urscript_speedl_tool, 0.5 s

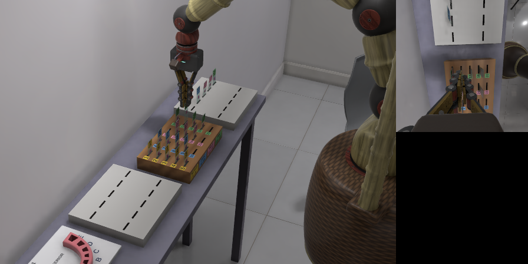R -9 951 1547, 1 100 1, 92 -1 -40, 0. Base. Camera 1083, 2 57 82, 100 -3 0

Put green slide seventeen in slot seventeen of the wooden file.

speedl(in_tool([-0.001, -0.006, 0.009, 0.00, 0.00, 0.00]), a=5)
rq_move(255)
set_base([0.000, 0.000, 0.000])
